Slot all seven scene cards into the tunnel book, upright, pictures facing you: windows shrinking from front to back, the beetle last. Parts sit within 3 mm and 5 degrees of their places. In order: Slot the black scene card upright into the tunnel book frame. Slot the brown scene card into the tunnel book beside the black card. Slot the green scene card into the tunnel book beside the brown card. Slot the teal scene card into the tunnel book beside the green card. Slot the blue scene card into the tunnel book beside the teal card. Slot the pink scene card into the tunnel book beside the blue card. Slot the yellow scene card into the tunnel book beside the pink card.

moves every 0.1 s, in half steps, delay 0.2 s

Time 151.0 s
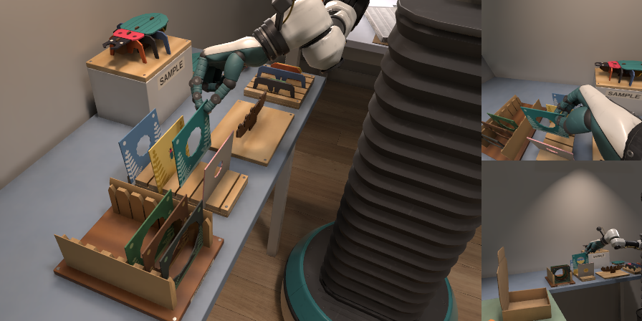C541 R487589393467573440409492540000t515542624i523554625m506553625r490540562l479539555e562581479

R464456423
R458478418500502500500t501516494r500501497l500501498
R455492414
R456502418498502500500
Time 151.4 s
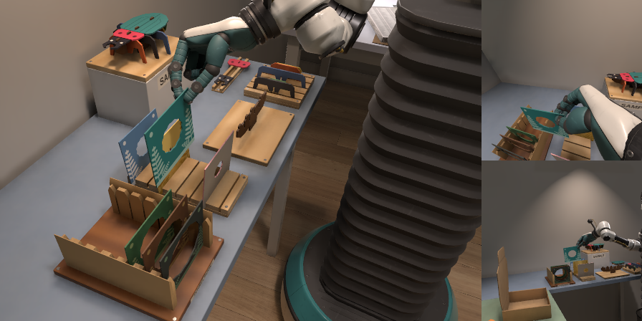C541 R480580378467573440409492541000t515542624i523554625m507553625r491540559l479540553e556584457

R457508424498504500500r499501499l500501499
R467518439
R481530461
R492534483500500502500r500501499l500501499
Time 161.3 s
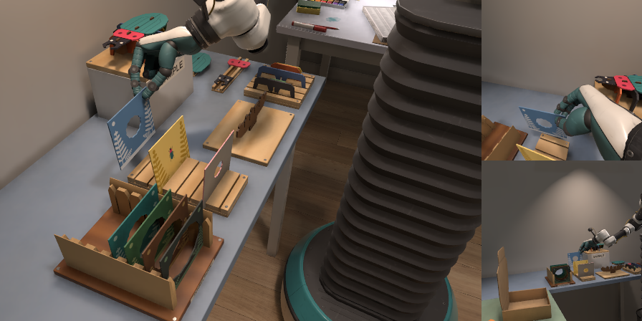C541 R458594408469576443409492540000t515540624i524553625m506552624r491540558l479540553e522545499

R496452439500502502500
R505472432
R514490421m500494498r500502499l500501500
R519498414
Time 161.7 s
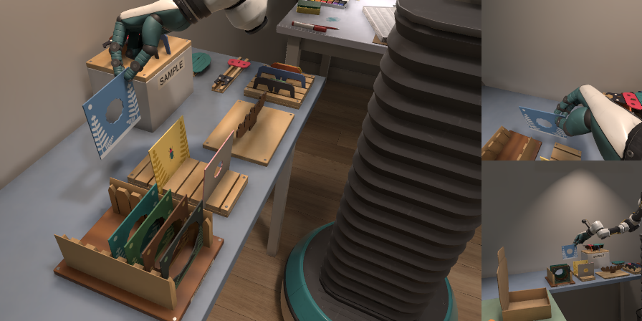C541 R456580395469577444409492540000t515540624i524553625m506552624r490541557l478541551e524560483

R524500406500502502500
R524502404
R524508410
R520514422
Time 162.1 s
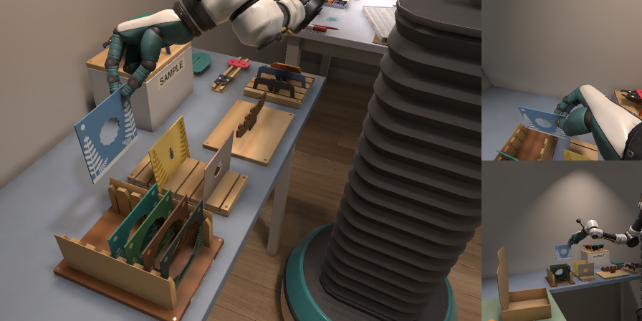C541 R459579377468576444409492541000t515540624i524553625m506552625r490543556l478542551e539578453

R515524447
R510534471
R505532491
R504522499
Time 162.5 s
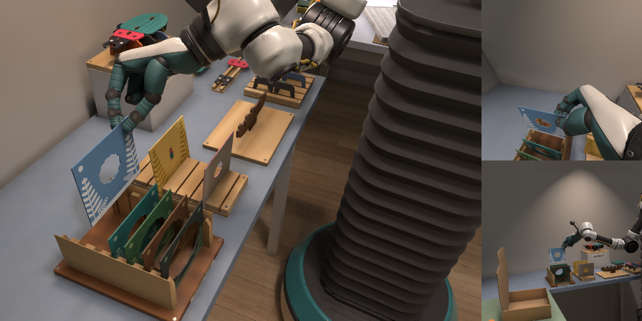C541 R463584363468576444409491541000t515540624i524552625m506552625r490543556l478542551e546580439

R504508501
hold
hold
hold
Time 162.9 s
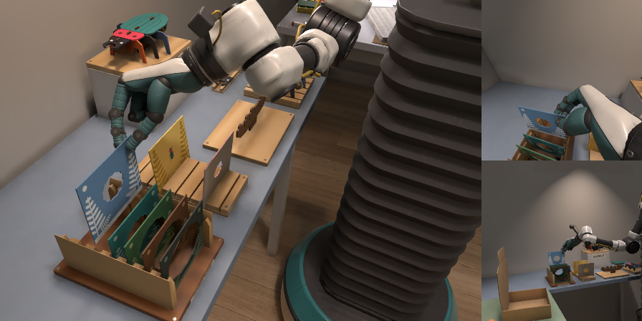C541 R463588362467576444409491541000t515540624i524552625m506552625r490543556l478542551e548581439

hold
R502496502
R504494502
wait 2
R502498500
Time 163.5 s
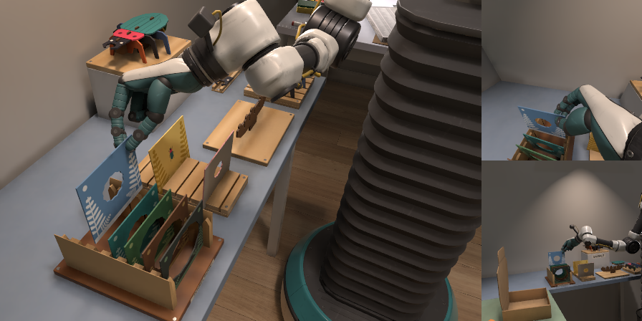C541 R463588362468576444409492541000t515540624i524552625m506552625r490543556l478542551e548581439

hold
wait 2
R504496501502502502500
R504500501501502504500
R506506499501502504500
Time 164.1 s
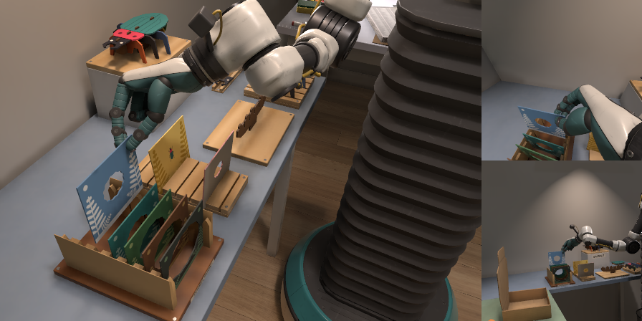C541 R463588362467576444409491541000t515540624i524552625m506552625r490543556l478542551e548581439

R504518501501502504500
R504526501501502504500
R504532501
R504534501
